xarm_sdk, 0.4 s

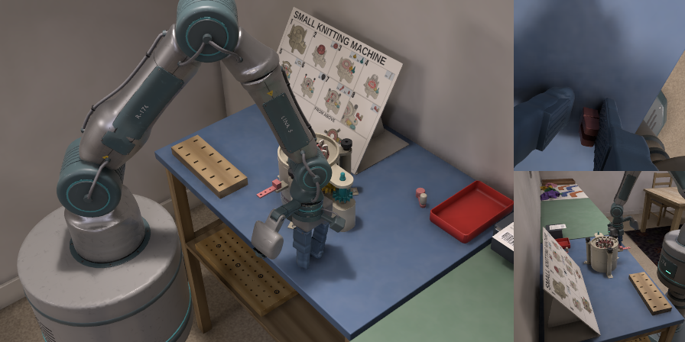R 360 -250 14, -12 -2 -99, -98 -13 12, 25. Base. Camera -309 -1098 1160, 43 64 -63, 79 -61 -8
arm.set_servo_cartesian([360.0, -249.8, 14.1, 173.0, -0.4, -82.7])
arm.set_gripper_position(236)
base.move(0.0, 0.0, 0.0)

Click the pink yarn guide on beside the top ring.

arm.set_servo_cartesian([358.9, -249.9, 34.7, 172.9, -0.3, -83.2])
